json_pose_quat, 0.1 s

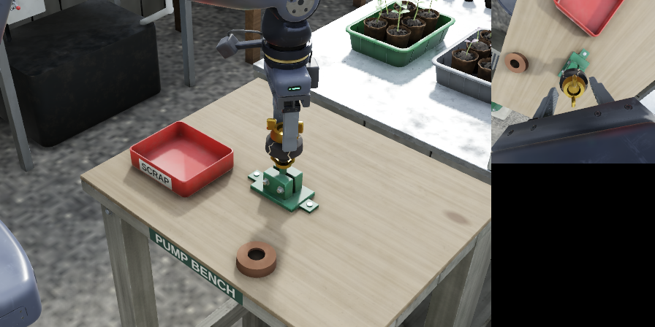R 558 -165 125, 1 0 -100, 53 85 1, 63. Camera -41 -776 711, 52 61 -61, 76 -65 0
{"arm": {"position": [0.558, -0.165, 0.125], "rotation": [0.007, 0.274, 0.962, 0.001], "gripper": 0.063}}

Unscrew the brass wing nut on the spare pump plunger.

{"arm": {"position": [0.558, -0.166, 0.125], "rotation": [0.007, 0.482, 0.876, 0.001]}}
